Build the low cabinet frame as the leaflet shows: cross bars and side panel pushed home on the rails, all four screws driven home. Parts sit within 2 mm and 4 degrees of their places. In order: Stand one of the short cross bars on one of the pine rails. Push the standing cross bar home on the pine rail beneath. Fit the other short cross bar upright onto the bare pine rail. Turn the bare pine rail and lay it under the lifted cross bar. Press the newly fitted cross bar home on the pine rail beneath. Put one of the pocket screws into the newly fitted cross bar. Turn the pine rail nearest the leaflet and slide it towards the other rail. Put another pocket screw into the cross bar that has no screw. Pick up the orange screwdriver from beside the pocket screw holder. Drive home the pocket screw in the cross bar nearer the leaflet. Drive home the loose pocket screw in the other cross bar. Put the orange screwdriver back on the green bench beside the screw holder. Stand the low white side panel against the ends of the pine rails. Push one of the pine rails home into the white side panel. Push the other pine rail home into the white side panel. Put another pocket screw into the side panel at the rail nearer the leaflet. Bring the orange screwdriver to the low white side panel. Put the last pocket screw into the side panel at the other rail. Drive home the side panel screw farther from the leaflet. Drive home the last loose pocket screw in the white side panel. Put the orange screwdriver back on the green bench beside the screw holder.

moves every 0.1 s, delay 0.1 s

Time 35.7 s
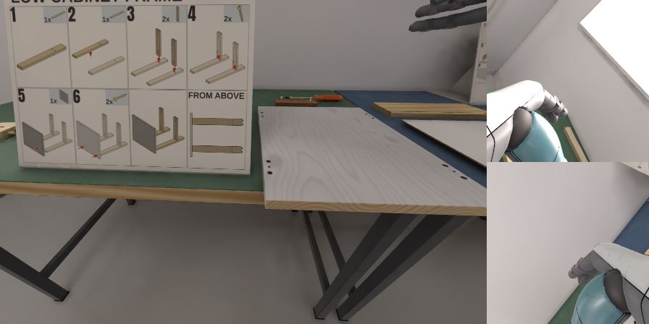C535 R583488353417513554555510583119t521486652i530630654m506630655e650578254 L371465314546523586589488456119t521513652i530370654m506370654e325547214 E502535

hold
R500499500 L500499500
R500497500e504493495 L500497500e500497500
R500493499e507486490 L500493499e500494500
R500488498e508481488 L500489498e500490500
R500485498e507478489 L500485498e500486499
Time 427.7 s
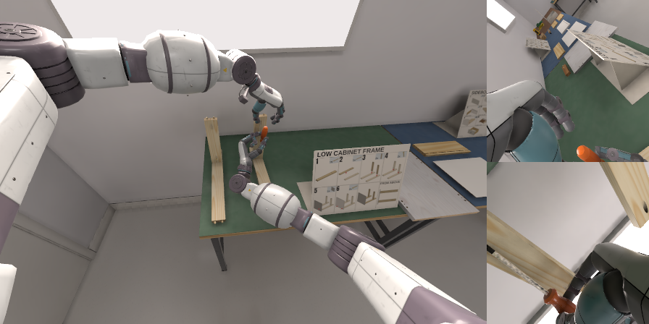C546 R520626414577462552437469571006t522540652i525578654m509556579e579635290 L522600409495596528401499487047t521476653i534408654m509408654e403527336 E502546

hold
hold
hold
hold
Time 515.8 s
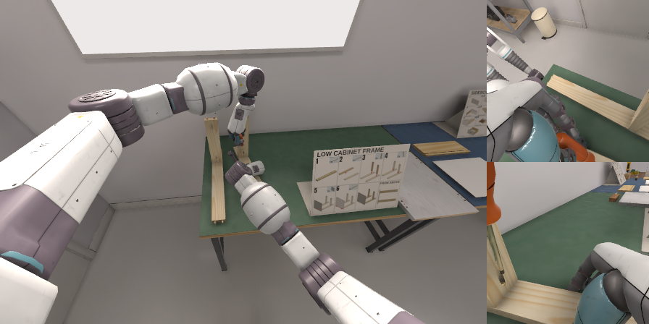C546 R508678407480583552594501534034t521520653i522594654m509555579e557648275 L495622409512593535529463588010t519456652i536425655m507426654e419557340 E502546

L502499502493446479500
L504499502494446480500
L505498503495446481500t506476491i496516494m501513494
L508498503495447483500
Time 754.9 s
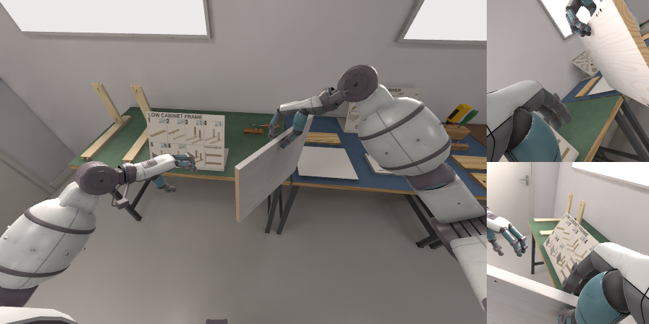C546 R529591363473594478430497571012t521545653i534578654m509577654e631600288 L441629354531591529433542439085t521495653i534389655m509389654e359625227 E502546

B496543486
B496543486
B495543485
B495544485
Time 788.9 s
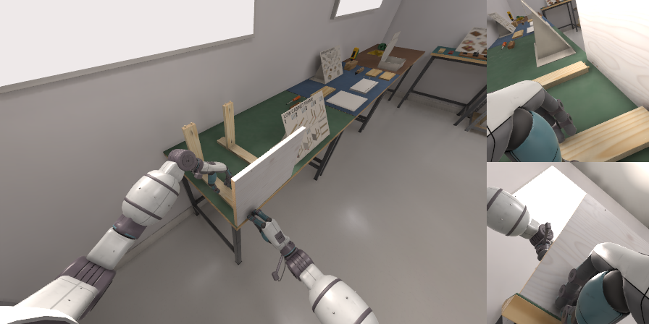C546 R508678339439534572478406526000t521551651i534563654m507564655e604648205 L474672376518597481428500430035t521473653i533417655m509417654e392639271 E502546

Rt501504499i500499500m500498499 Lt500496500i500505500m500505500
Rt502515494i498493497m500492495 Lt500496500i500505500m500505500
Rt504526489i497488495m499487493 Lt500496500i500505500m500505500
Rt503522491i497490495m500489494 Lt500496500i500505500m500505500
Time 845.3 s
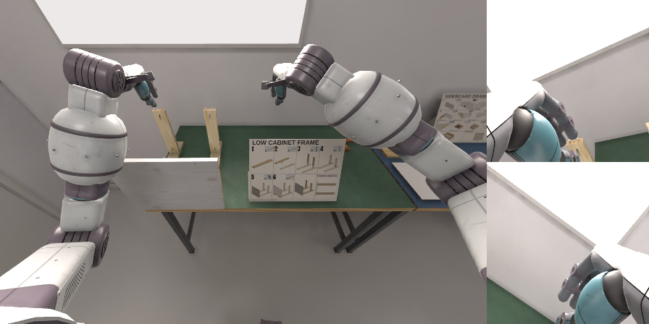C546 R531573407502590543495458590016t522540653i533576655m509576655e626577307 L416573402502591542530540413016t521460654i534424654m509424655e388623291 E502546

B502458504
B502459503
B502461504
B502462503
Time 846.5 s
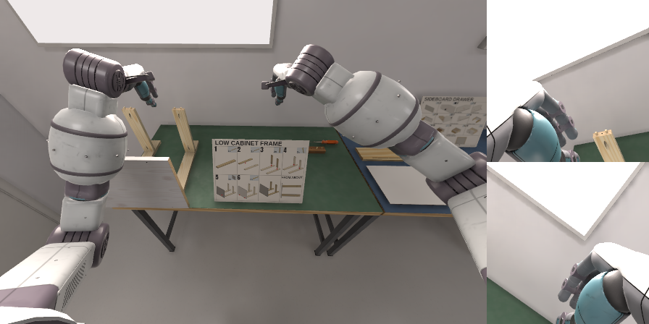C546 R531573407502590543495457590016t522540653i533576655m509576655e626577307 L416573402502591542530540413016t521460654i534424654m509424655e388623292 E502546

B501477502
B501479502
B501482502
B501484502
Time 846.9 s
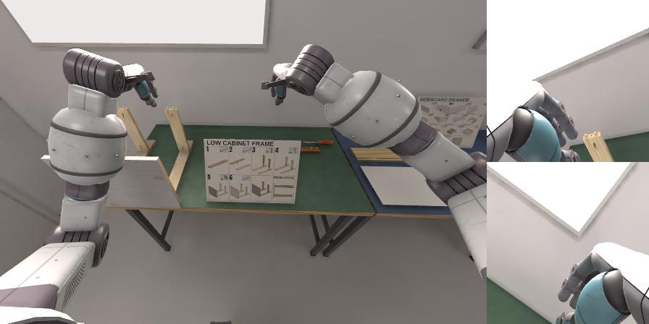C546 R530573407502590543495457590016t522540653i533576655m509576655e625577307 L416573402502591542530540413016t521460654i534424654m509424655e388623292 E502546

B501486501
B500489501
B500492501
B500494501
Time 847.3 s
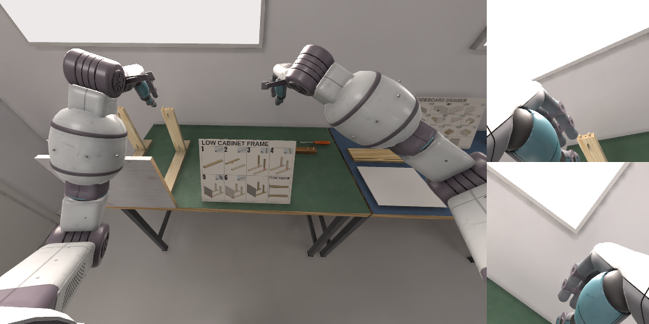C546 R530574407502590543495458590016t522540653i533576655m509576655e626577307 L416574402502591542530540413016t521460654i534424654m509424655e388623291 E502546

hold
B500498500
B501498499
B502495500
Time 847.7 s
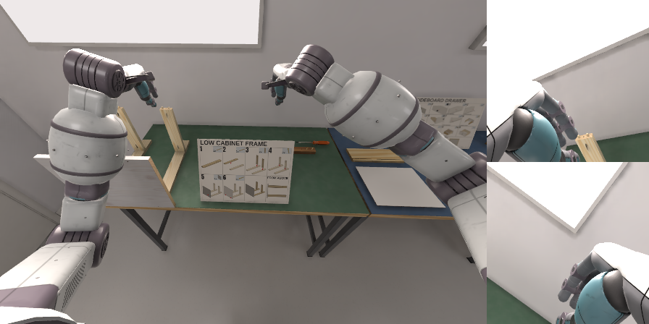C546 R531573407502590543495458590016t522540653i533576655m509576655e626577307 L416573402502591542530540413016t521460654i534424654m509424655e388623292 E502546

B502491500
B503487500
B504485500
B505482500
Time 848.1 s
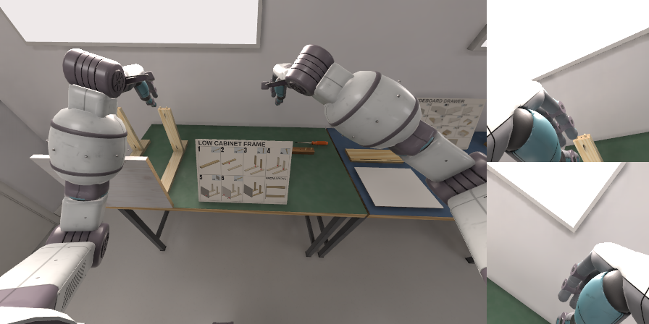C546 R531573407502590543495458590016t522540653i533576655m509576655e626577307 L416574402502591542530540413016t521460654i534424654m509424655e389623291 E502546

B505479500
B506476500
B507474500
B507472500
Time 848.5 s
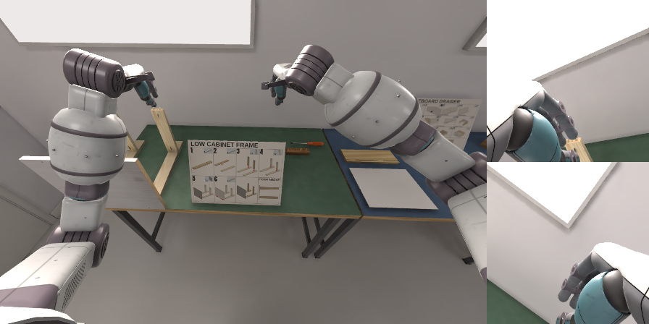C546 R531573407502590543495458590016t522540653i533576655m509576655e626577307 L416574402502591542530540413016t521460654i534424654m509424655e389623291 E502546

B508469500
B509467500
B509465500
B509463500
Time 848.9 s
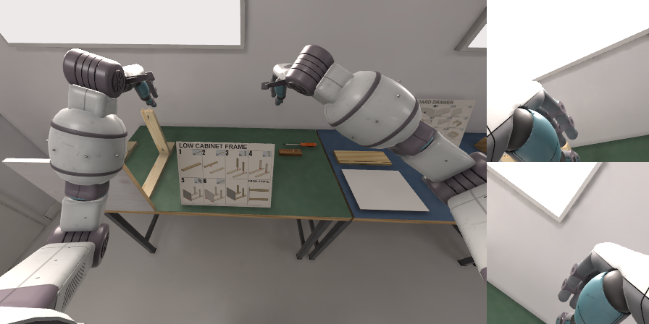C546 R531573407502590543495457590016t522540653i533576655m509576655e626577307 L416574402502591542530540413016t521460654i534424654m509424655e388623292 E502546

B510461500
B511460500
B511460500
B510459500
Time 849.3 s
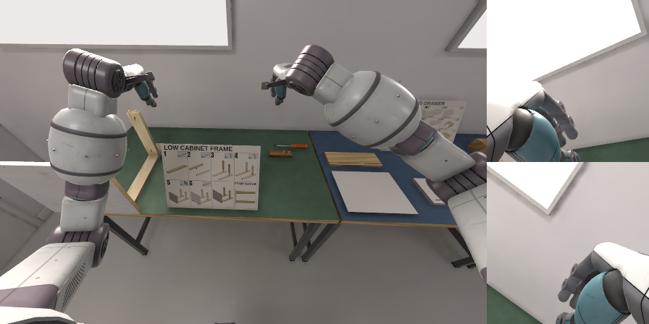C546 R531573407502590543495457590016t522540653i533576655m509576655e626577307 L416573402502591542530540413016t521460654i534424654m509424655e388623292 E502546

B511458500
B511457500
B511457500
B511457499
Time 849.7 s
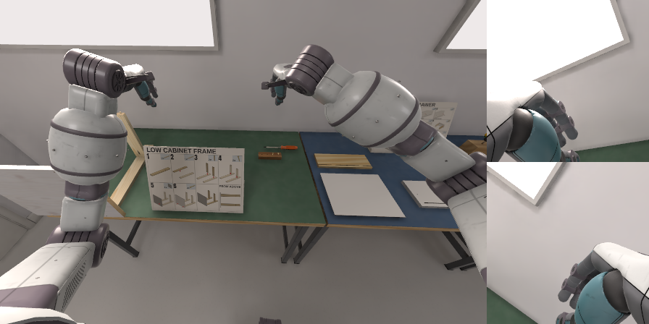C546 R531573407502590543495457590016t522540653i533576655m509576655e626577307 L416573402502591542530540413016t521460654i534424654m509424655e388623292 E502546

B511457499
B511458500
B511459500
B511460500
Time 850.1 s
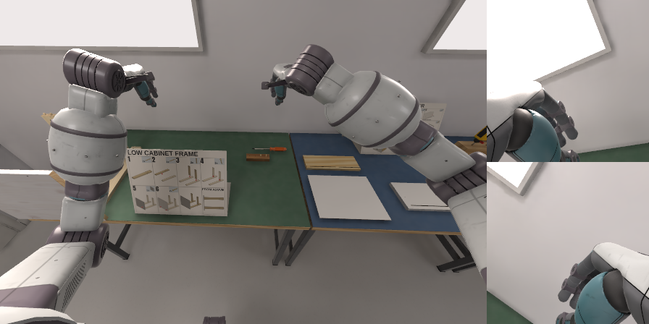C546 R530573407502590543495458590016t522540653i533576655m509576655e626577307 L416573402502591542530540413016t521460654i534424654m509424655e388623291 E502546

B510461500
B509462500
B509464500
B509466500
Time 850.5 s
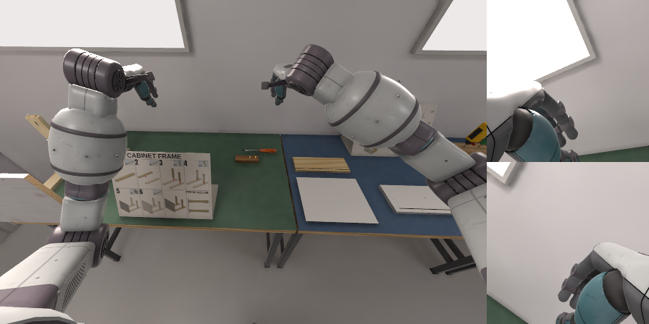C546 R531574407502590543495458590016t522540653i533576655m509576655e626577307 L416574402502591542530540413016t521460654i534424654m509424655e388623291 E502546

B509468500
B508470500
B507472500
B506475500
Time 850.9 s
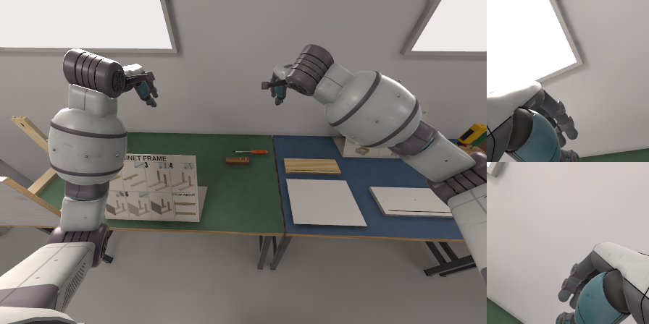C546 R531573407502590543495458590016t522540653i533576655m509576655e626577307 L416573402502591542530540413016t521460654i534424654m509424655e388623291 E502546

B505478500
B505481500
B504484500
B504487500
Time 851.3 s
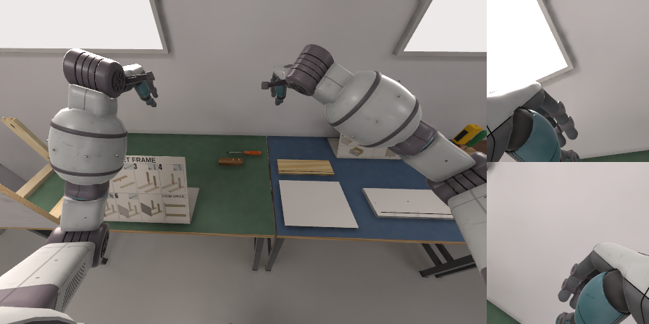C546 R530573407502590543495457590016t522540653i533576655m509576655e625577307 L416573402502591542530540413016t521460654i534424654m509424655e388623292 E502546

B503490500
B502493500
B501496500
hold
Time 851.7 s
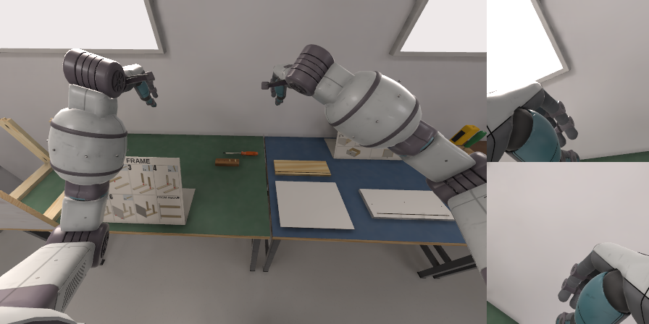C546 R530574407502590543495458590016t522540653i533576655m509576655e625577307 L416574402502591542530540413016t521460654i534424654m509424655e388623291 E502546

hold
hold
hold
hold
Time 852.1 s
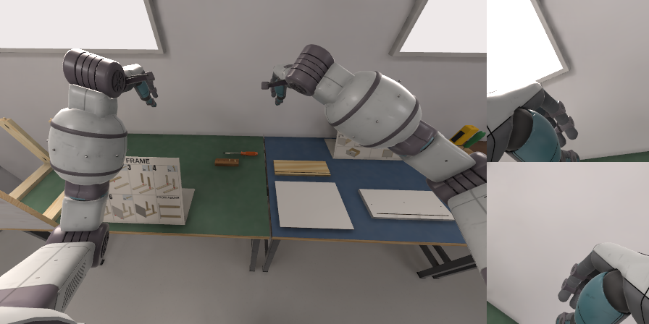C546 R531573407502590543495457590016t522540653i533576655m509576655e626577307 L416574402502591542530540413016t521460654i534424654m509424655e388623292 E502546

hold
R496512502498500500500
R490525504496500500500
R484541507494499500500
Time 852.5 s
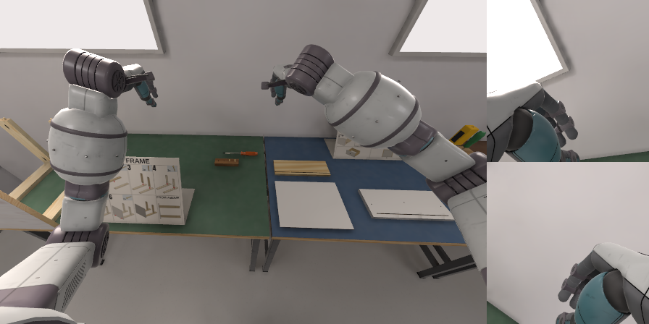C546 R530574407502591542495458591016t522540653i533576655m509576655e625578307 L416573402502591542530540413016t521460654i534424654m509424655e388623292 E502546

R481548510494499500500e484517505
R479554510493499500500e482518505
R478553510493499500500e480518506
R479554509492499501500e479519506
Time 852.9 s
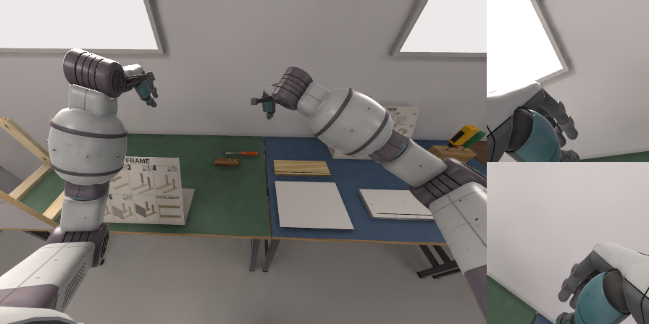C546 R523593410501594534494466594016t522540653i533576655m509576655e619585309 L416574402502591542530540413016t521460654i534424654m509424655e388623291 E502546

R479554509492499501500e479519505
R479554509493499500500e478519505
R479554510493499500500e476518505
R479554510493499500500e475518505
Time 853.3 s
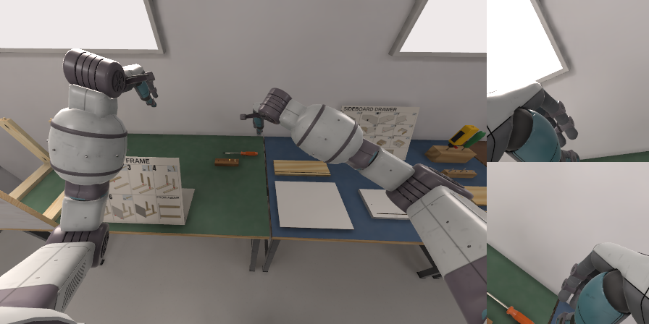C546 R515615414501597523493477597016t522540653i533576655m509576655e610592312 L416573402502591542530540413016t521460654i534424654m509424655e388623292 E502546

R479553510493499500500e474517505
R479554509493499500500e473516505
R480554509493500501500e472516505
R479554510493500501500e470515504
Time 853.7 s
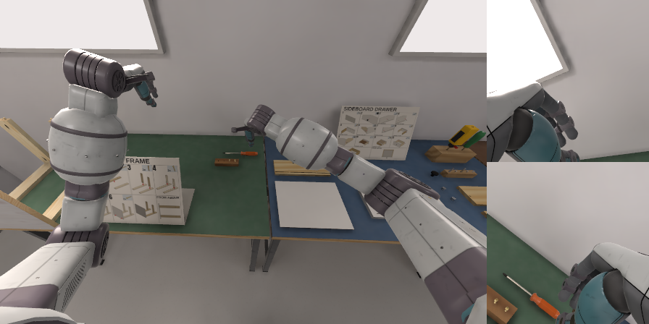C546 R506637417501599512492488599016t522540653i533576655m509576655e599599314 L416574402502591542530540413016t521460654i534424654m509424655e388623291 E502546

R480553509493499501500e469514504
R482544508494499500500e473511504
R487533506496500500500e479508503
R493519503
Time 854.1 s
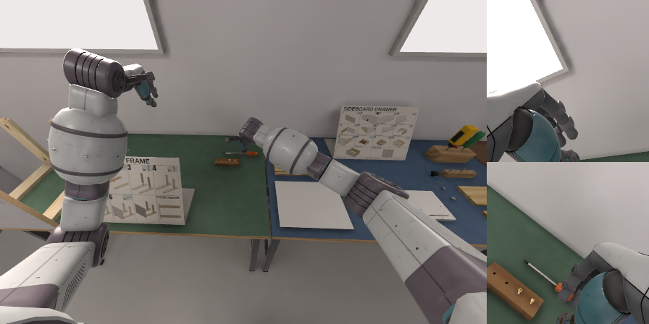C546 R498658421500600502491498600016t522540653i533576655m509576655e587604316 L416573402502591542530540413016t521460654i534424654m509424655e388623291 E502546

hold
hold
hold
hold
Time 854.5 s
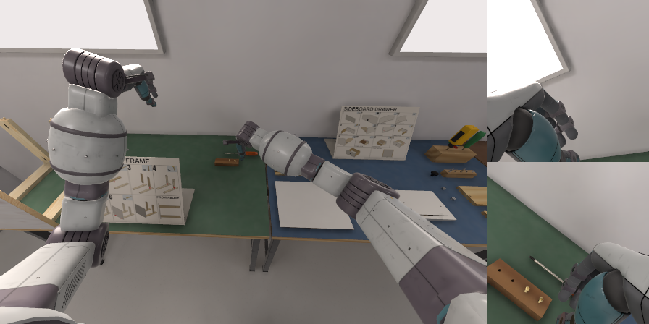C546 R496662422500600500491500600016t522540653i533576655m509576655e584605316 L416573402502591542530540413016t521460654i534424654m509424655e388623292 E502546

hold
hold
hold
hold
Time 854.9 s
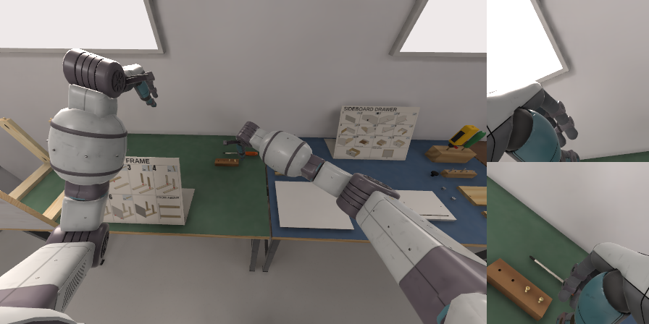C546 R496662422500600500491500600016t522540653i533576655m509576655e584605316 L416574402502591542530540413016t521460654i534424654m509424655e388623291 E502546

R491503501
R481507502
R474510502
R476510503
R484510502
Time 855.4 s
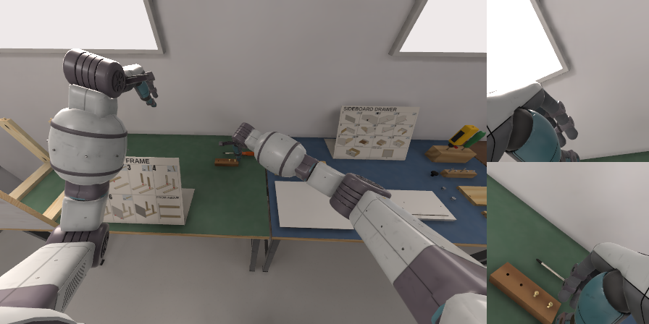C546 R490664422500600500491500600016t522540653i533576655m509576655e579606317 L416574402502591542530540413016t521460654i534424654m509424655e388623291 E502546

R494511501
R501511500
R501509500
R500507500
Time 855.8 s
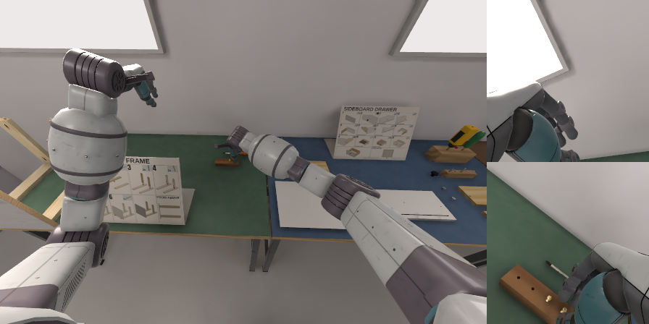C546 R486669423500600500491500600016t522540653i533576655m509576655e574608318 L416573402502591542530540413016t521460654i534424654m509424655e388623291 E502546

R500506500
R500505500
R500504500
hold
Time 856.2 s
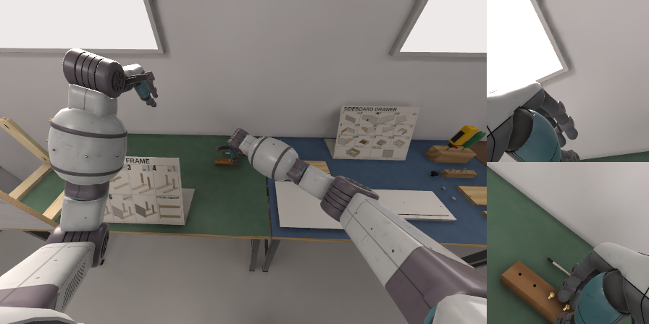C546 R487671423500600500491500600016t522540653i533576655m509576655e574609317 L416573402502591542530540413016t521460654i534424654m509424655e388623291 E502546

hold
hold
R501499500
R501498500t500502500i500498500m500498500
Rt500505500i500495500m500495500
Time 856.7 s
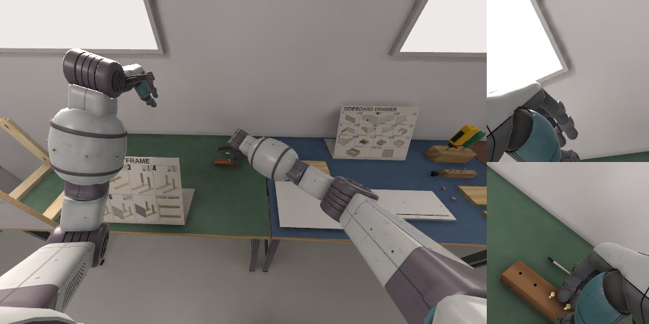C546 R487672423500600500491500600016t522540653i533576655m509576655e573609317 L416573402502591542530540413016t521460654i534424654m509424655e388623291 E502546

Ri500494500m500495500
Rt500504500i500494500m500495500
Rt500504500i500494500m500495500
Rt500504500i500494500m500495500
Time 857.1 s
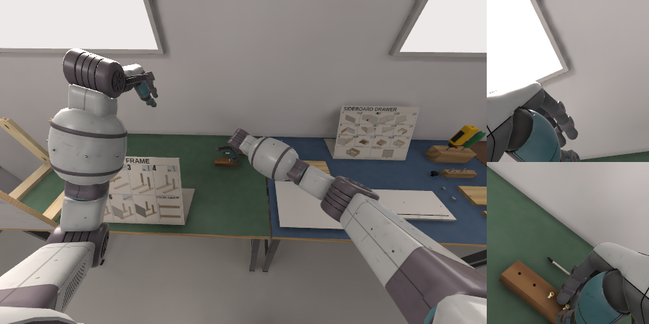C546 R487671423500600500491500600006t522544653i533571655m509571655e574609317 L416573402502591542530540413016t521460654i534424654m509424655e388623291 E502546

Rt499504500m500494500
Rt499504500
Rt500504500
R500500500t500503499i500497499m500498499
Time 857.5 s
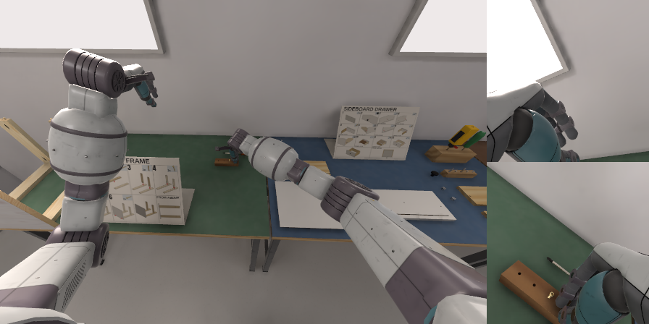C546 R487671423500600500491500600000t521549653i534565655m509565655e574609317 L416573402502591542530540413016t521460654i534424654m509424655e388623291 E502546

Rt501504499i499495499m500497499
Ri499494499
Ri499498499
Rt500502499i500500499m500500499
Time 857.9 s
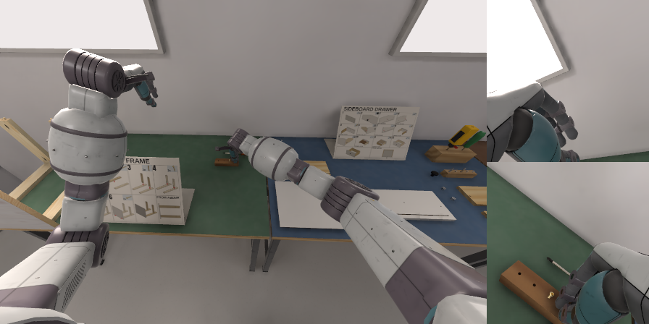C546 R487671423500600500491500600000t522551653i533563655m509563654e574609317 L416573402502591542530540413016t521460654i534424654m509424655e388623291 E502546

Rt500502499
Rt500503499
Rt500504499i499498499m499499499
R500497501
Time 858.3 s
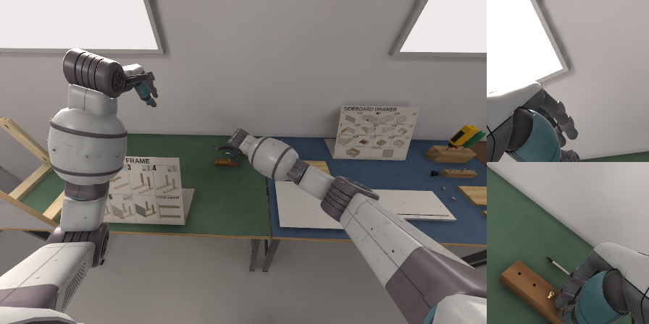C546 R487671423500600500491500600000t522551653i534564654m509564654e574609317 L416573402502591542530540413016t521460654i534424654m509424655e388623292 E502546

R500494501
R500490500t500502500i500499500m500499500e504493503
R500488500
R501484500
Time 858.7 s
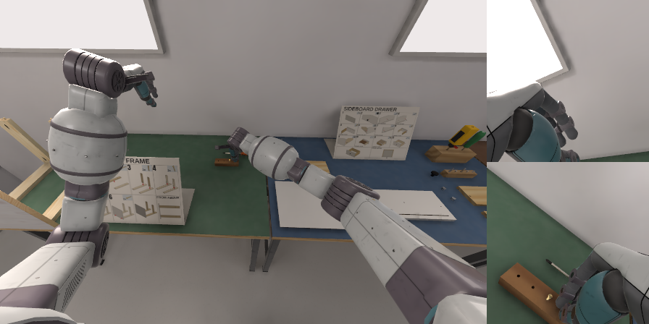C546 R487669423500600500491500600000t521551653i533564654m509564654e574608317 L416573402502591542530540413016t521460654i534424654m509424655e388623291 E502546

R500482500t500501499
R500476500
R500471500
R500478500t500502499
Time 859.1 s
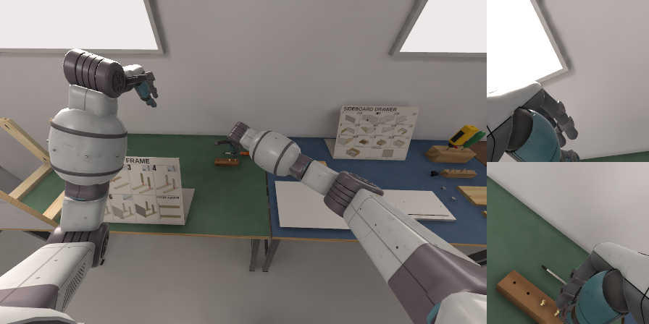C546 R487662423500600500491500600000t521551653i534564655m509564654e576605319 L416574402502591542530540413016t521460654i534424654m509424655e388623291 E502546

hold
hold
hold
hold
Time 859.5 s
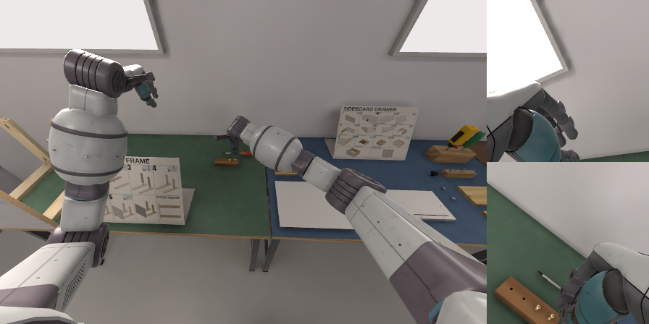C546 R487657423500600500491500600000t521551652i534564655m509564654e577604320 L416574402502591542530540413016t521460654i534424654m509424655e388623292 E502546

R499505501t500501500i500500499m500500499
R499510502t500496500i500506500m500505500
R499516502t500491501i501510501m500511501
R500517502t500489501i501510501m500512501
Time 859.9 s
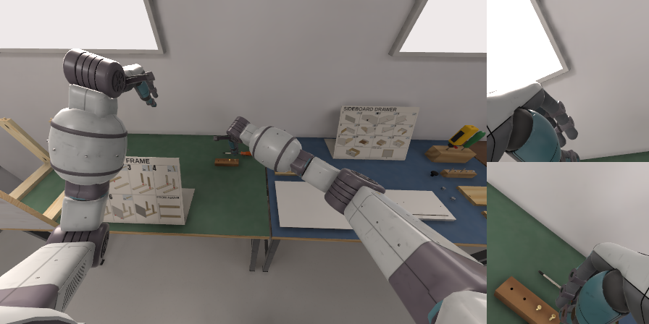C546 R487658423500600500491500600000t521551652i534565654m509565654e576604320 L416574402502591542530540413016t521460654i534424654m509424655e388623292 E502546

R500518500i500507500e499504498
R501518500
R501516500
R500514500
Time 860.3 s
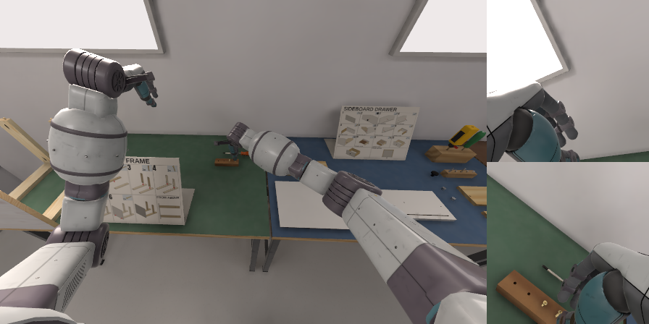C546 R487665424500600500491500600015t521540653i534575655m509576655e575606319 L416574402502591542530540413016t521460654i534424654m509424655e388623291 E502546

R500511500
R500510499
R500508499
R500506500
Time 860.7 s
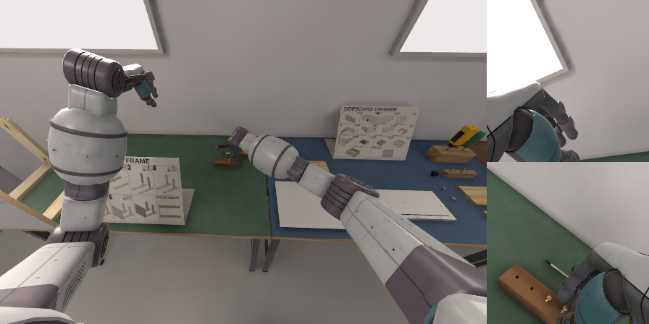C546 R487670424500600500491500600016t521540653i534576655m509577655e574608318 L416573402502591542530540413016t521460654i534424654m509424655e388623291 E502546

R500505500
R500504500
R500504500
R500504500i500501500
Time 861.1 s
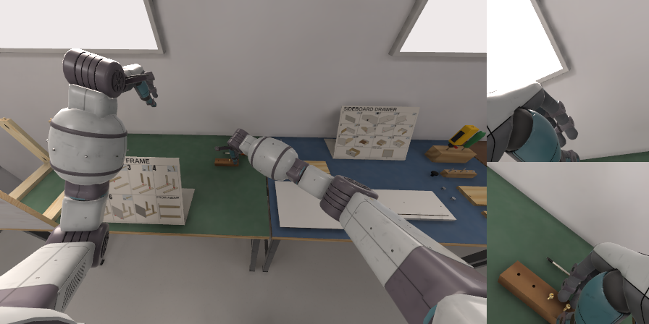C546 R487672424500600500491500600016t521540653i534575654m509576655e573609317 L416573402502591542530540413016t521460654i534424654m509424655e388623292 E502546

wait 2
R500502500m501500500
R500501500t500503500i500500501m501499500
R500500500t500505500i500497501m500496501
Ri500496500m500495500
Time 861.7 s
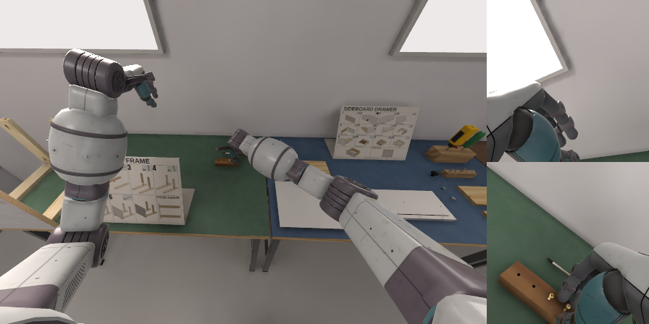C546 R487672424500600501491499600015t521540653i534575654m509576654e573609317 L416574402502591542530540413016t521460654i534424654m509424655e388623292 E502546

Rt500504499i500499499m499498499
Rt500505499i500497499m500498499
Rt500505498m500498499
Rm500498500
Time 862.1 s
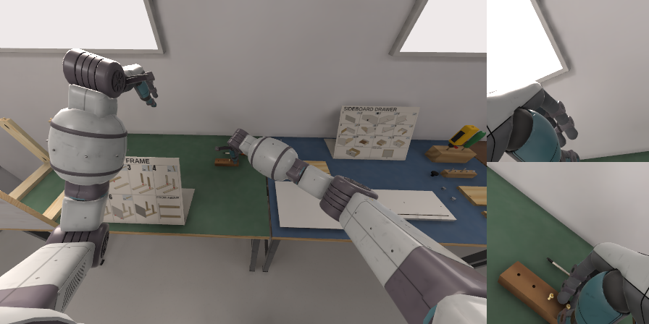C546 R487672424500600500491500600007t521545653i534572654m509572654e573609317 L416573402502591542530540413016t521460654i534424654m509424655e388623291 E502546

hold
Rt500501500
hold
hold
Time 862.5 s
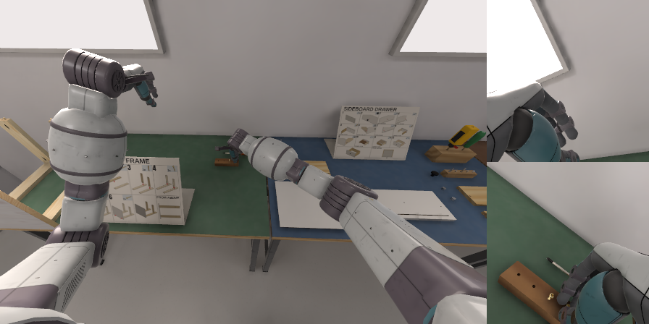C546 R487672424500600500491500600001t522549652i534570654m509570654e573609317 L416573402502591542530540413016t521460654i534424654m509424655e388623291 E502546

hold
Rt500501500
Ri500499500
Rt500499502i500498501m500498501
Rt500501502i500497501m500496501
Rt500496501i500496501
Rt500501500i500498500m500499500
R500500500t500506498i499496499m500497499
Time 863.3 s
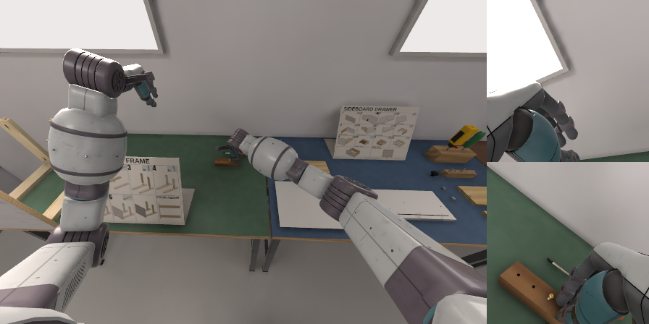C546 R487672424500600500491500600000t521549654i534568655m509567655e573609317 L416573402502591542530540413016t521460654i534424654m509424655e388623292 E502546

R500499500
R500496500
R500492501i500498499
R500490501
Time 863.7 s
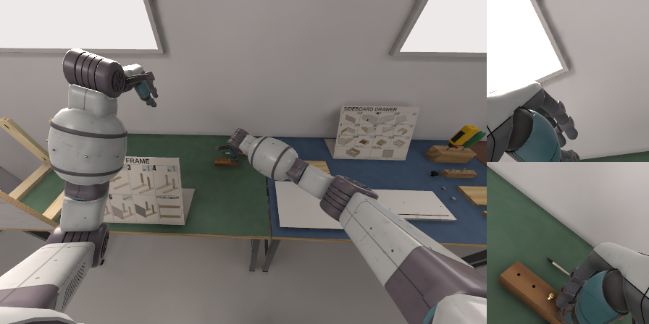C546 R487671423500600500491500600000t521552653i533565655m509565654e573608317 L416573402502591542530540413016t521460654i534424654m509424655e388623291 E502546

R500490500
R500489500
R500485500m500499499e504492504
R500480500
